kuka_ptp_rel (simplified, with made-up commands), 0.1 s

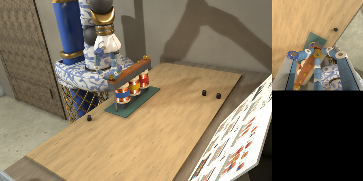R joints 38 14 11 105 -3 62 147, 426 -199 176, 0 0 -100, -99 -12 0, 22, tips 0 -19 146, 17 9 146, -16 9 146. Torso joints 532. Base. Camera 1045 -655 498, -66 60 -46, 70 71 -9

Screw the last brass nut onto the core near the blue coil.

PTP_REL {A1 -0.89, A2 -0.04, A3 -1.01, A4 0.02, A5 0.24, A6 -0.05, A7 5.88}
GRIP(6.9)
